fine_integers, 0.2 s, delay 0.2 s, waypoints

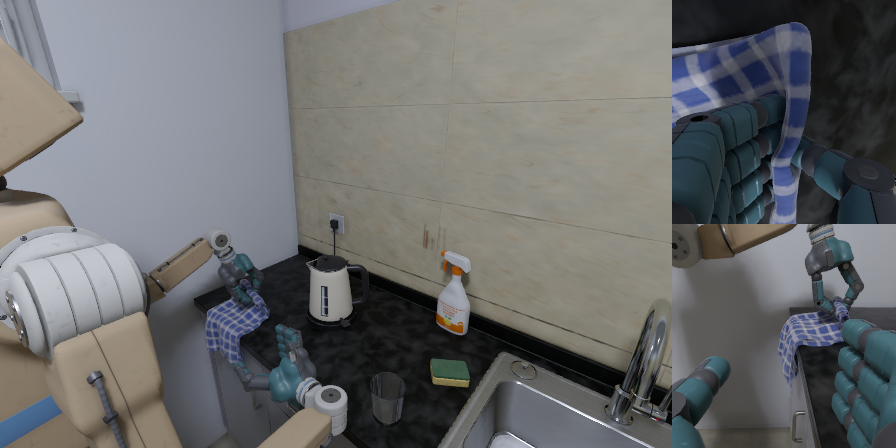R 393 -67 885, 17 98 -7, 98 -18 0, 109, tips 0 -69 181, 43 66 184, 14 66 184, -14 66 184, -43 66 184. L 609 239 863, 33 -11 -94, 89 -30 35, 0, tips 0 14 177, 43 -8 183, 14 -8 183, -14 -8 183, -43 -7 183. Camera -59 -652 1515, 76 55 -34, 58 -81 -3
39334,-6738,88531,-13938,-11652,-12988,10914,0,-6880,18051,4273,6615,18377,1424,6615,18377,-1424,6615,18377,-4273,6615,18377,60912,23883,86317,23037,16550,3030,0,0,1391,17699,4273,-753,18270,1424,-757,18272,-1424,-759,18273,-4273,-747,18267

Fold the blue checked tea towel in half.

39334,-6747,88522,-13937,-11656,-12985,11012,0,-6942,18043,4273,6657,18373,1424,6657,18373,-1424,6657,18373,-4273,6657,18373,60963,24043,86256,23033,16554,3034,0,0,-342,16922,4273,201,17856,1424,147,17851,-1424,142,17852,-4273,214,17854
